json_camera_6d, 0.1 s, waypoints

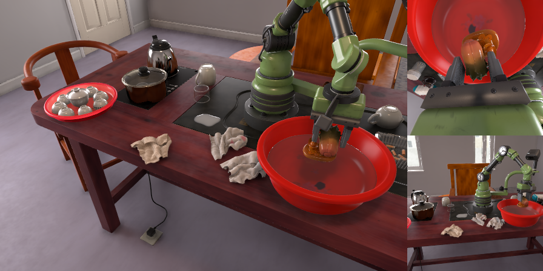R 282 1 693, 4 80 60, -91 -22 34, 48. Camera 593, -4 -80 -60
{"arm": {"position": [0.282, 0.001, 0.693], "rotation": [-0.405, 0.563, -0.720, -0.913, -0.217, 0.344], "gripper": 0.048}}

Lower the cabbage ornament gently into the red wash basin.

{"arm": {"position": [0.301, 0.029, 0.697], "rotation": [-0.404, 0.561, -0.723, -0.914, -0.211, 0.347], "gripper": 0.043}}
